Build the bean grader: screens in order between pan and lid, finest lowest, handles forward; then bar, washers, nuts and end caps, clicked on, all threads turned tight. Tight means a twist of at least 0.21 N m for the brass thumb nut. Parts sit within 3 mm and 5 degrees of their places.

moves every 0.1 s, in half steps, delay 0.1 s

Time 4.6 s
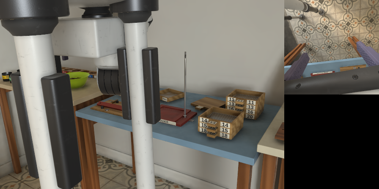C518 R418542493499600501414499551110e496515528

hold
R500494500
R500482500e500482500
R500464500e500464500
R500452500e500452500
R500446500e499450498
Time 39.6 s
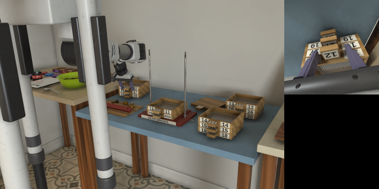C518 R472622658518591537410500544060e490550552

R500500500500500500460
R500500500500500500460
R500500500500500500460
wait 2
R500500500500500500460
R500500500500500500464
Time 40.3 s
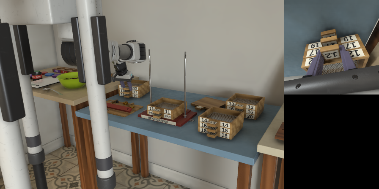C518 R472622658518591537410500544035e491550552

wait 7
R501500502
hold
hold
hold
R498480501
R500460500e509474501
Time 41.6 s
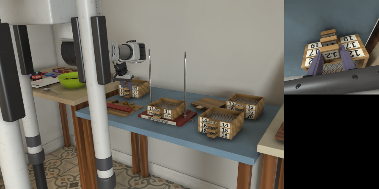C518 R472621658518591536410500544035e491549552

R506450494500500500500
R514450485
R525444468
R536432453
R545424441e575454450
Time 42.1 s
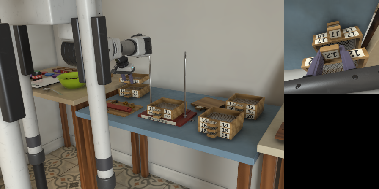C518 R477606652518591536410500544035e501541547

R546420439e570446447
R548422438
R548422438
R547424436
R549422436e551456435
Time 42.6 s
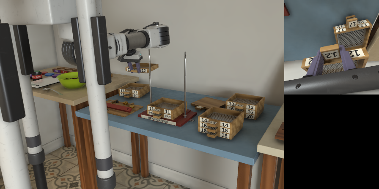C518 R488588637518591536410500544035e515531535

R549424436e545454435
R549424434500502500500e542458432
R549426434e537464432
R549426434e534464428
R548428432500502500500e529460426
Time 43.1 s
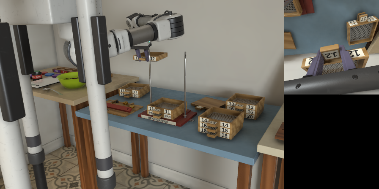C518 R502566618518591536410500544035e529519514

R549428429
R548432426500504500500
R549436423500504500500
R547444417500506500500e517476416
R547454411500508500500e515480410
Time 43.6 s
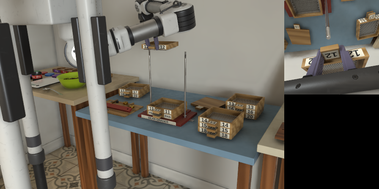C518 R514550598519591536412500547035e534511493

R542472404500510500500e512490404
R535492402500512500500e511502405
R522526407500512500500e508516410
R507556419500510500500e507528419
R497582437500508500500e506540440
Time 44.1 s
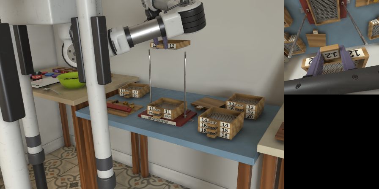C518 R522552574523591534417500556035e537513469

R488594455e506544457
R482602466e506546468
R478604474e505550479
R480604480e505552485
R481606483e504550492
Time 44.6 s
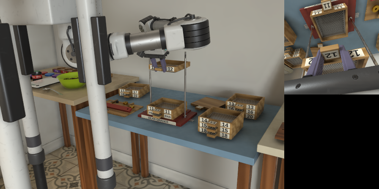C518 R518579565523592533418501557035e538526461

R485606486e504556492
R487606488
R491602493502502499500e500554500
R494598494e498552501
R497576497e498540501
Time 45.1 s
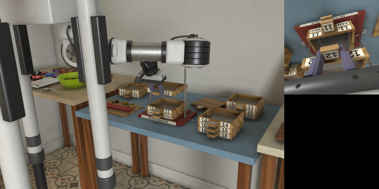C518 R515607563524591533419500558035e539541461

R497552499
R499528498
R500508500
hold
hold
R499510498500500500500
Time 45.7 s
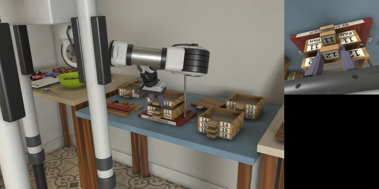C518 R515614562524591533419500558035e538545462

R500522494498502501500
R501522496
R499516498500500500525
hold
R500502500
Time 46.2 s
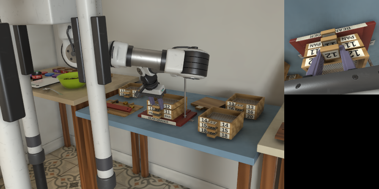C518 R515619562524592532419501558035e538547461

R500502500498500501500
hold
hold
R500498500
hold
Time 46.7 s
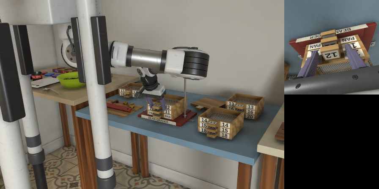C518 R515619562524592531419501558060e538547462

hold
hold
R497478497
R498458494
R504454492e502470489
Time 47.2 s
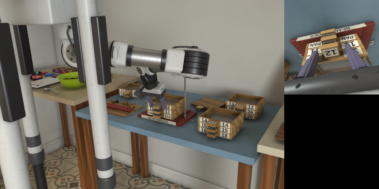C518 R515616561523592532419501558060e538546462

R514460491e500470487
R540462488e497468469
R568462482e493466451
R590462478e489468446
R598464478e489470445
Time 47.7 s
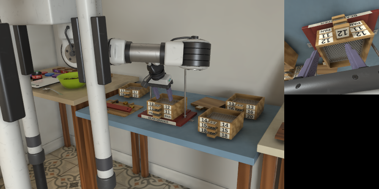C518 R527604557524592531419501558060e537537452

R603466478
R605468479
R607472483
R608476487e495484487
R610482493e500492500
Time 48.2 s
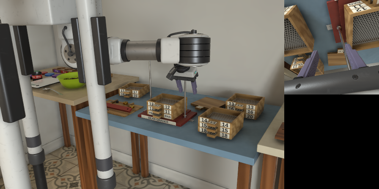C518 R555596552523592531419501558060e534532444

R610488499502502499500e503500509
R611498507
R611508513
R609512520e514518550
R608514523e515514559
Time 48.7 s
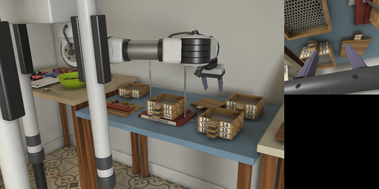C518 R585595554523592532419500559060e537535451

R607520521e513520567
R605526522e508528569
R594542519502500499500e508532576
R578558517
R549560512501500497500
